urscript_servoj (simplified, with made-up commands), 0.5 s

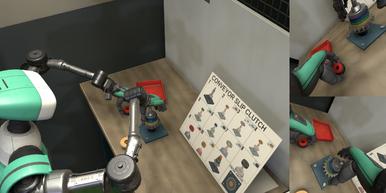R joints 113 27 -85 93 -105 68 -141, 595 23 100, 1 1 -100, 86 51 1, 90, tips 15 -6 124, 21 99 125, 4 99 126, -12 100 122, -27 98 106. L joints 115 64 -100 119 65 -62 53, 549 189 15, -1 0 -100, -99 17 1, 38, tips 15 -20 125, 24 -74 125, 6 -73 125, -10 -43 56, -22 -42 51. Torso joints 147. Base. Camera 180 -1015 1117, 28 72 -63, 91 -40 -6
right: servoj([1.9696, 0.4760, -1.4850, 1.6152, -1.8326, 1.1823, -2.4676])
right: rq_move(16)
right: set_thumb([0.015, -0.006, 0.124])
right: set_index([0.021, 0.099, 0.125])
right: set_middle([0.004, 0.099, 0.126])
right: set_ring([-0.012, 0.100, 0.122])
right: set_little([-0.027, 0.098, 0.106])
left: servoj([2.0093, 1.1205, -1.7477, 2.0761, 1.1416, -1.0841, 0.9179])
left: rq_move(154)
left: set_thumb([0.015, -0.020, 0.125])
left: set_index([0.024, -0.074, 0.125])
left: set_middle([0.006, -0.073, 0.125])
left: set_ring([-0.010, -0.043, 0.056])
left: set_little([-0.022, -0.042, 0.051])
set_torso([0.147])
set_base([0.000, 0.000, 0.0000])

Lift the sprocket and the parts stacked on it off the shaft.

right: servoj([1.9211, 0.4857, -1.5161, 1.6359, -1.8830, 1.1335, -2.4515])
right: rq_move(17)
right: set_little([-0.027, 0.099, 0.106])
left: servoj([2.0909, 1.1212, -1.6492, 2.0348, 1.2903, -1.1986, 0.8268])
left: rq_move(77)
left: set_thumb([0.015, -0.006, 0.125])
left: set_index([0.024, -0.089, 0.125])
left: set_middle([0.006, -0.088, 0.125])
left: set_ring([-0.010, -0.041, 0.062])
left: set_little([-0.021, -0.040, 0.055])
set_base([0.000, 0.000, 0.0003])
